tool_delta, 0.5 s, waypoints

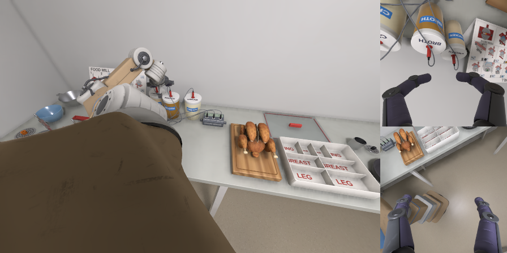R 365 233 -246, 18 85 49, 78 18 -60, 126, tips 0 -74 146, 0 74 147. L -163 386 715, -11 66 74, -99 0 -15, 45, tips 0 31 130, 0 -31 131. Base. Head 67 45. Camera 646, 0 70 71, 100 0 0

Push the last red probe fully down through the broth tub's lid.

R499500499500500500500 L504564460510463507499t500500500i500500500 B500500500 E499500
